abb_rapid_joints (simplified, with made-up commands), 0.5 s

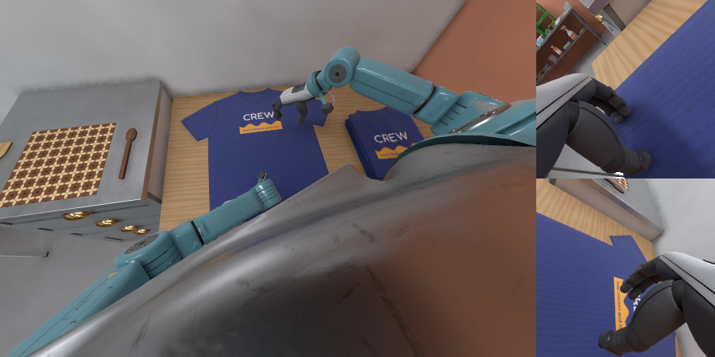R joints 14 63 -19 111 69 -57 -11, 425 -326 1003, 0 0 -100, 80 60 0, 60, tips 15 9 124, 21 84 126, 4 84 125. L joints 37 -12 -95 67 19 -111 152, 288 -24 816, 1 0 -100, -40 -92 -1, 54, tips 15 -12 124, 21 -80 125, 4 -80 125. Torso joints 431. Base. Head -32 65. Camera 85 -32 1466, 37 -22 -90, -52 -85 0
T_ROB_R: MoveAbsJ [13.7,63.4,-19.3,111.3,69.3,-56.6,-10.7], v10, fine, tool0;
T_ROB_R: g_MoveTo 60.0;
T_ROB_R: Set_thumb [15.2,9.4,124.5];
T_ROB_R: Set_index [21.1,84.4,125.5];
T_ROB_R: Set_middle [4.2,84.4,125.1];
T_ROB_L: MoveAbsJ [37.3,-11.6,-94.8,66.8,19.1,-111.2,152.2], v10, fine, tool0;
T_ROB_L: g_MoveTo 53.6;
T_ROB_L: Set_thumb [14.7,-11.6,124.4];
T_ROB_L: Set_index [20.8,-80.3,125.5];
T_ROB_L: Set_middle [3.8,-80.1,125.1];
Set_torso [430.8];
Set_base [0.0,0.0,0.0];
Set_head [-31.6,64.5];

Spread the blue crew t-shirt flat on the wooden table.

T_ROB_R: MoveAbsJ [13.7,63.4,-19.3,111.2,69.4,-56.7,-10.8], v10, fine, tool0;
T_ROB_R: g_MoveTo 60.6;
T_ROB_R: Set_thumb [15.4,8.9,124.4];
T_ROB_R: Set_index [21.0,84.6,125.5];
T_ROB_R: Set_middle [4.2,84.6,125.1];
T_ROB_L: MoveAbsJ [37.1,-11.5,-94.9,66.5,19.1,-110.7,152.3], v10, fine, tool0;
T_ROB_L: g_MoveTo 38.4;
T_ROB_L: Set_thumb [14.7,-18.8,124.5];
T_ROB_L: Set_index [20.7,-71.8,125.5];
T_ROB_L: Set_middle [3.8,-70.9,125.0];
